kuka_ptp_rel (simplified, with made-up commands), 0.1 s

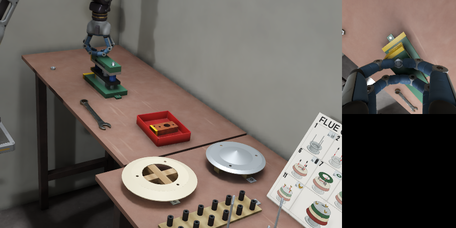R joints -18 26 97 0 57 53, 832 175 978, -1 0 -100, 82 -58 -1, 13, tips 19 -15 129, 18 14 130, -18 5 127, -18 -6 127. Torso joints 359. Camera 25 -1435 1650, 54 71 -45, 83 -55 10

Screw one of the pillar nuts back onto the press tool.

PTP_REL {A1 -0.33, A2 -0.19, A3 0.32, A4 0.00, A5 -0.21, A6 11.08}
GRIP(0.0)
